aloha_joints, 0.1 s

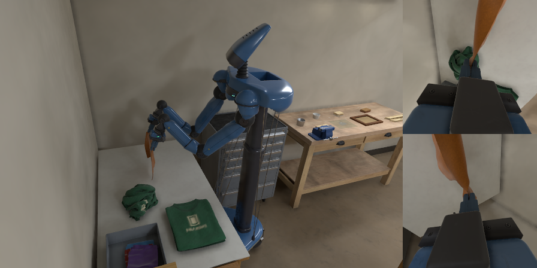R joints 9 26 114 3 -113 -98, 597 -288 298, 44 -2 -90, 90 1 44, 2. L joints -30 36 97 -9 -113 -65, 595 -38 298, 36 -3 -93, -93 -2 -36, 6. Torso joints 748. Base. Camera 669 1450 1206, -23 -85 -48, -97 25 3
[-0.516, 0.621, 1.692, -0.164, -1.971, -1.130, 0.06, 0.160, 0.445, 1.992, 0.056, -1.979, -1.705, 0.02, 0.748, 0.000, 0.000, 0.000]

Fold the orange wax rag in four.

[-0.516, 0.621, 1.693, -0.164, -1.971, -1.130, 0.05, 0.160, 0.445, 1.992, 0.056, -1.980, -1.705, 0.03, 0.748, 0.000, 0.000, 0.000]
